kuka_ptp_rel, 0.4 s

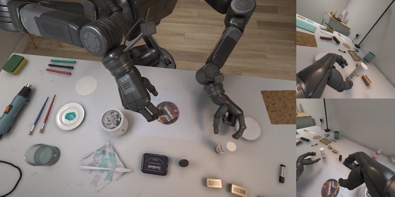R joints 15 120 24 112 -80 54 -104, 554 -327 963, 23 41 -88, 87 -49 0, 46, tips 15 17 124, 23 77 125, 6 77 125, -10 40 66, -22 39 60. L joints 110 -2 -101 70 -162 57 -13, 751 -163 816, 58 -72 -38, -78 -63 0, 50, tips 15 -14 124, 24 -79 125, 6 -79 125, -10 -40 66, -22 -39 60. Torso joints 81. Camera 689 -434 1381, -35 21 -91, 59 80 -4

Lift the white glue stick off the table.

R: GRIP(45.3)
L: PTP_REL {A1 -0.76, A2 -1.10, A3 -0.25, A4 -2.10, A5 -0.48, A6 -0.96, A7 0.14}
